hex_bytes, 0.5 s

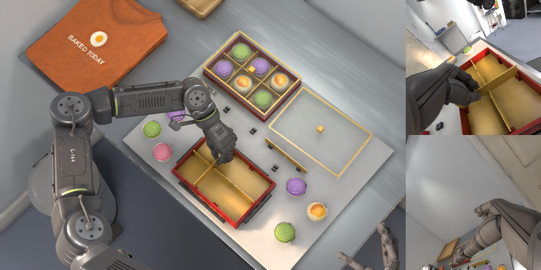R 246 1198 283, -55 3 84, 83 -5 55, 81, tips 13 -10 103, 18 89 104, 3 90 105, -11 90 102, -24 88 86. L -40 1475 572, -6 98 -17, -74 7 67, 0, tips 13 -34 104, 20 -45 105, 6 -45 105, -8 -35 48, -18 -35 44. Camera 2333, -5 92 40, 100 5 0

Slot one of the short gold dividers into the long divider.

8008008008008008000008008008008008008008008008008008008008008008007E980988E800800800FFF800800800800800800800800800800800800800800800
